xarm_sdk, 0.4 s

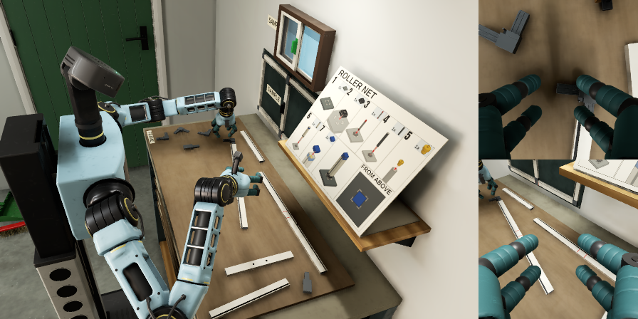R 452 -140 275, 67 59 -45, 68 -73 5, 37, tips 19 -27 131, 19 27 131, -19 27 131, -19 -27 131. L 573 431 69, 6 34 -94, 99 -15 1, 34, tips 19 25 131, 19 -25 131, -19 -26 131, -19 25 132. Base. Camera 116 -870 937, 31 74 -60, 94 -35 6
right.set_servo_cartesian([451.8, -139.9, 275.0, 174.1, -63.2, 48.1])
right.set_gripper_position(284)
right.move_thumb(18.6, -26.7, 130.6)
right.move_index(18.6, 26.8, 131.3)
right.move_middle(-18.6, 26.8, 131.3)
right.move_ring(-18.6, -26.8, 131.3)
left.set_servo_cartesian([573.2, 431.2, 68.8, 179.4, -20.3, 81.6])
left.set_gripper_position(255)
left.move_thumb(18.6, 25.2, 131.2)
left.move_index(18.6, -24.5, 130.9)
left.move_middle(-18.6, -25.5, 131.4)
left.move_ring(-18.6, 25.1, 131.5)
base.move(0.0, 0.0, 0.0)

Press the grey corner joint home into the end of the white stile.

right.set_servo_cartesian([452.3, -140.2, 274.6, 174.1, -63.3, 48.2])
right.set_gripper_position(286)
right.move_thumb(18.6, -26.9, 130.6)
right.move_index(18.6, 26.9, 131.3)
right.move_middle(-18.6, 26.9, 131.3)
right.move_ring(-18.6, -26.9, 131.3)
left.set_servo_cartesian([560.7, 431.8, 71.9, 179.9, -20.1, 81.5])
left.move_thumb(18.6, 25.4, 131.3)
left.move_index(18.6, -24.9, 131.0)
left.move_middle(-18.6, -25.8, 131.3)
left.move_ring(-18.6, 24.9, 131.5)
base.move(-0.1, 0.0, 0.0)
